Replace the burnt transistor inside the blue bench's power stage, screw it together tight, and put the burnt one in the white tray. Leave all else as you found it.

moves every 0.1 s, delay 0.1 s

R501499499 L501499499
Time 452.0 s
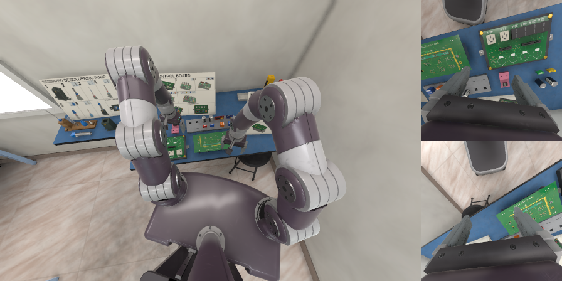C561 R530671332500600501403500525094e540553300 L451669360500600499403500525094e457552326 E515561

B500499502
B500498507
B501495514
B502492522
B502489529
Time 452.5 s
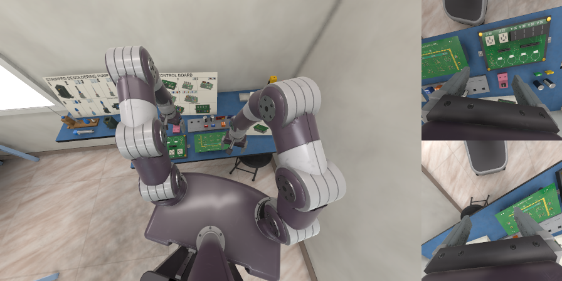C561 R530671332500600500403500525094e541552299 L451669361500600499403501525094e457552326 E515561

B502488535
B503485542
B503483549
B504481555
B504479560
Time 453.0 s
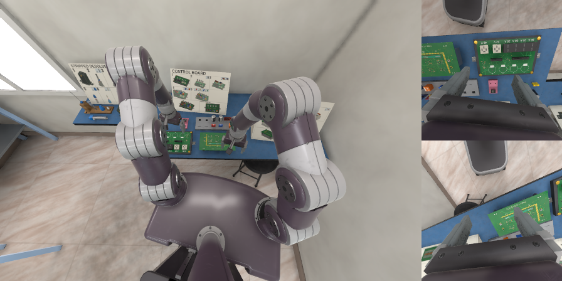C561 R530671332500600500403500525094e541552299 L451669360500600499403501525094e457552327 E515561

B505477565
B505475571
B506474575
B506473579
B506472581
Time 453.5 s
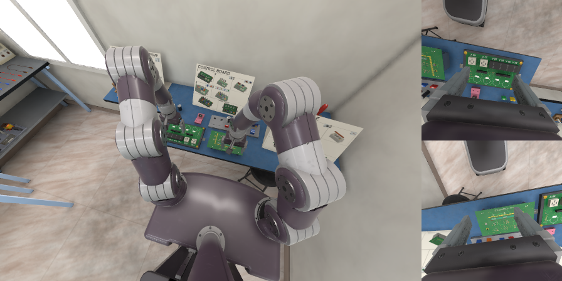C561 R530671332500600500403500525094e541553299 L451669361500600499403501525094e457552327 E515561

B507470584
B507470585
B507470587
B507469588
B507469587
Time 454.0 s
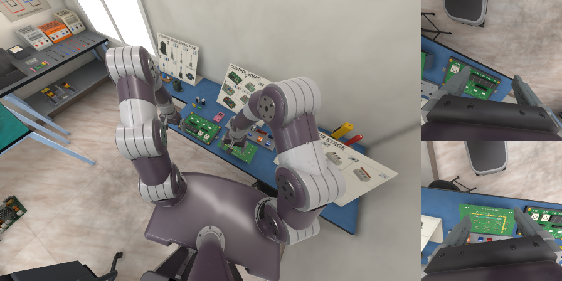C561 R530671332500600500403500525094e540553299 L451669361500600499403501525094e457552328 E515561

B507470587
B507471586
B507471584
B506471582
B506472579
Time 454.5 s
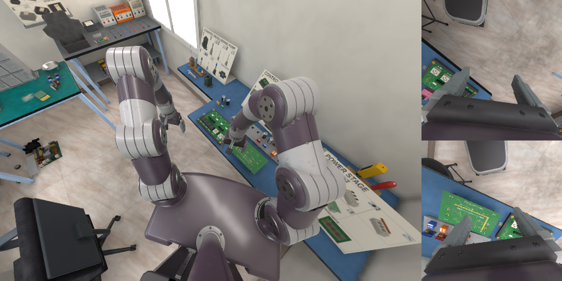C561 R530671332500600500403500525094e541553299 L451669361500600499403501525094e457552327 E515561

B506474575
B506475571
R500500499 B505477566
B504479561
B504481555
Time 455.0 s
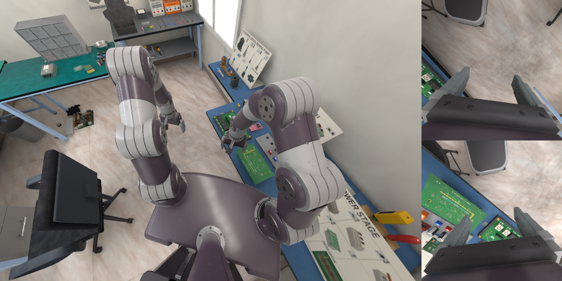C561 R530671332500600500403500525094e540553299 L451669361500600499403501525094e457552327 E515561

B503482549
B503484543
B502487537
B502490530
B501492522
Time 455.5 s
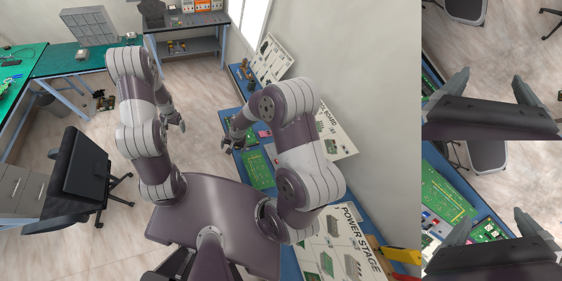C561 R530671332500600500403500525094e540553300 L451669361500600499403500525094e456552326 E515561

B501495515
B501497508
hold
L500499499
hold
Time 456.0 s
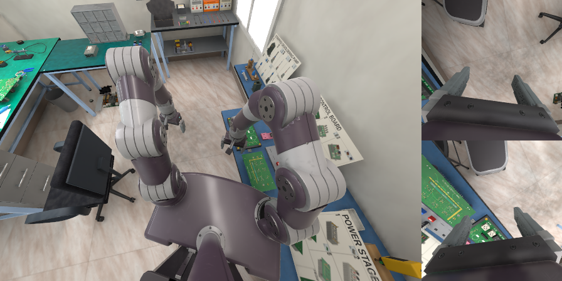C561 R530671332500600500403500525094e540553300 L451669361500600499403500525094e456552326 E515561

hold
hold
R501502499 L501502499
R501509499e500510501 L501509499e500510501
R501516499e500517500 L501515499e500517499
R500518499e501520498 L501517499e500520498
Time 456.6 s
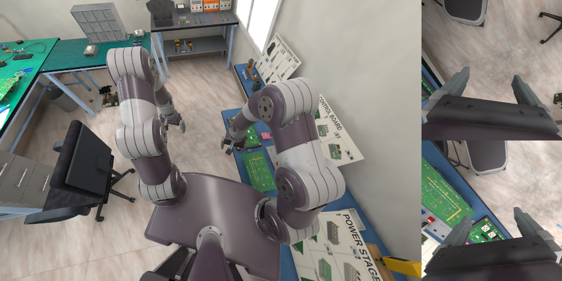C561 R530672332500600500403500525094e540552300 L451670360500600499403501525094e456551326 E515561

R500513499e500515499 L500513499e500515499
Re500508500
R501501499
L501499499
hold
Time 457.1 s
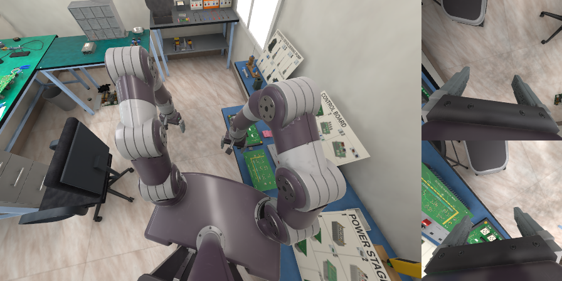C561 R530671332500600500403500525094e540552300 L451669361500600499403500525094e456552325 E515561

hold
E498500
E484499
E457497
E423495
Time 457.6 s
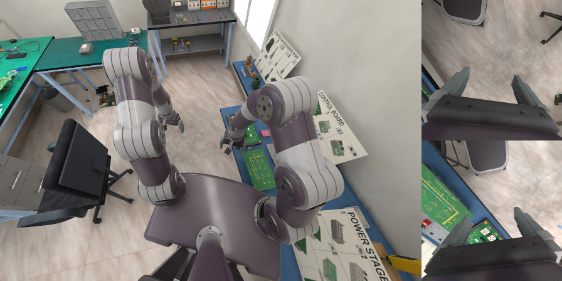C561 R527671333500600500402500522094e538553301 L447669359500600499403500522094e454552324 E513561

E391494
E366492
E354492
E354491
E368492
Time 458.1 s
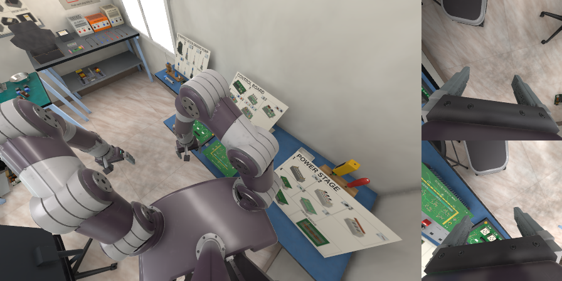C559 R466672328500600500407500462094e493553309 L385670304501600499407500463094e410552280 E478559

E393494
E428496
hold
hold
hold
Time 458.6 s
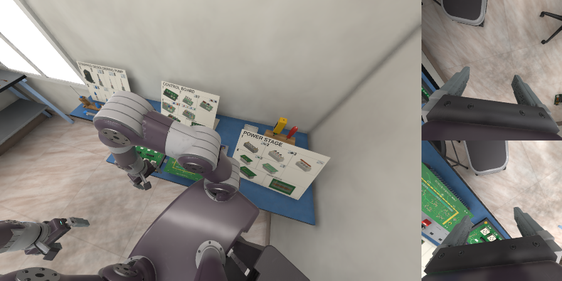C557 R427672302500600500434500425094e460554297 L365670244501600500434500425094e399553233 E452557

hold
hold
hold
R504498501500500500471 L503499502500500501460
R516494509 L509501514502499506460
R530489518 L516502527505498511460
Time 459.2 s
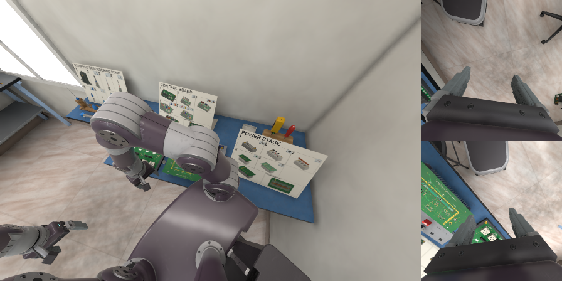C557 R427672301500600500435500424065e460554296 L366671244500600500435500424075e400553233 E451557

R541485525 L522501538508498514460
R547483527 L524501542511499515460
R548483528500500500500 L526502544513499515478
R548483527 L526502544515499513500
R548483527 L528500546517500511500
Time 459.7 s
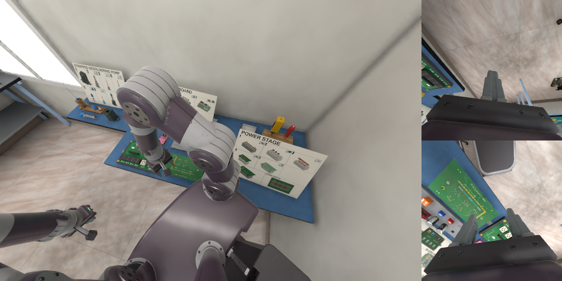C557 R448664315499600499435499424065e474545302 L376673263475596516438496422000e409551240 E451557

R548483527 L529500543518500509500
R548482527500504500500 L529500541519501508500
R548482526500509500500 L529499539520501506500
R549483525501513501500 L530498536520502503500
R549483525502516502500 L530498534521503500500
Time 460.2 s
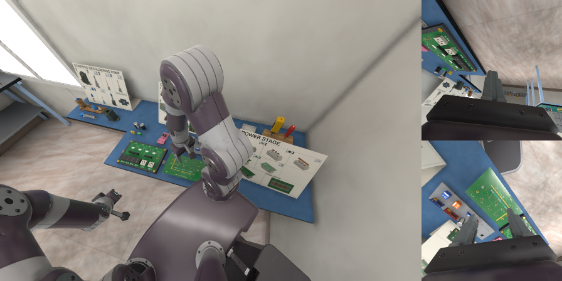C557 R473655329497600499429497430065e494537305 L390673284462581544437512423000e418556251 E451557

R549482524502518502500 L529498531521504498500
R549482523502519501500 L528498529520504496500
R549482522502519501500 L528497528519505494500
R550482523503518501500 L528496526518505492500
R551482522503518500500 L527496524517506491500
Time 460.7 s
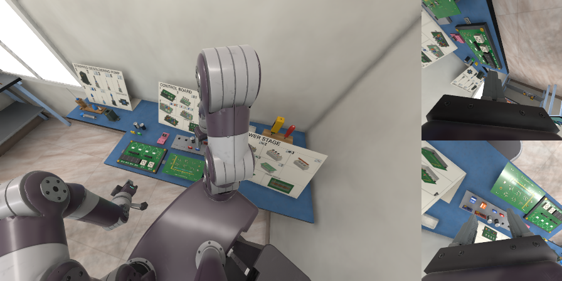C557 R498646342492600503410494456065e508533299 L405672300469563571435540436000e422565259 E451557

R552483522503519500500 L527496522517506490500
R553485522504519500500 L528496521516506488500
R553488523504519499500 L527495520515507488500
R553490523504519498500 L527495518514508487500
R554492523504518498500 L527495516513508486500
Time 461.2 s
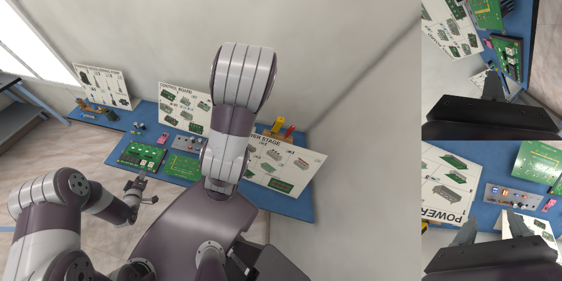C557 R524639354492599512401494488065e514533299 L418670312488546588440567457000e423574265 E451557

R555494523504518497500 L527495514512508486500
R555496523504519497500 L526494513511508485500
R555498523503519496500 L526493513510509485500
R555501522503519496500 L526494512509509485500
R555503523503518496500 L525494511508509484500
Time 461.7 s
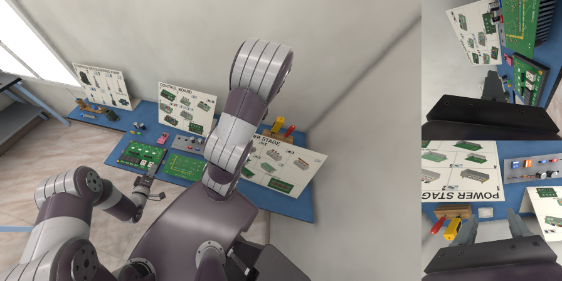C557 R552637366500598518402497520065e523535308 L432667319510528596456587479000e423582269 E451557

R555504523503515496500 L525493510507510484500
R554505523502510497500 L524493510506510484500
R553506522 L524494509505510483500
R553508522 L524494508505510483500
R552508522501501498500 L522494508504510484500
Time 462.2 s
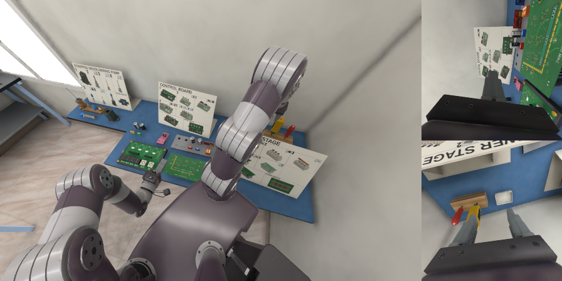C557 R580640378507598520407499538065e538544320 L445664325532511594482598495000e425589273 E451557

R550510521 L518494507503509487500
R545512519 L514496504502507490500
R534516514 L508497501501504494500
R522519509
R510512504 L500499499
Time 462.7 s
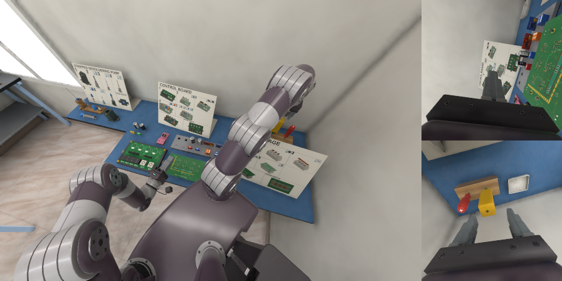C557 R601647387508598520408499538065e553559330 L452662328544501590500600499000e426593276 E451557

R503504501 L499500499
hold
hold
hold
hold
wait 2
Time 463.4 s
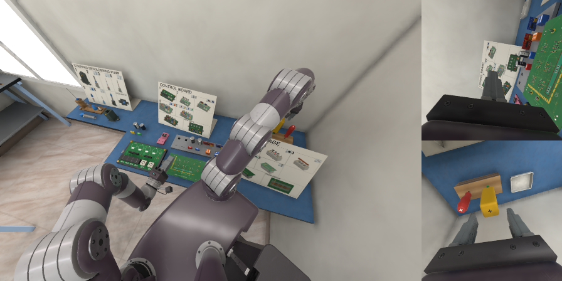C557 R603650388509597521408500538065e555562332 L453662328544501590499600499000e426593276 E451557

hold
R499497498 L499499498
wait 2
L499499499
hold
R500501500500499500500
R502513501500498500500
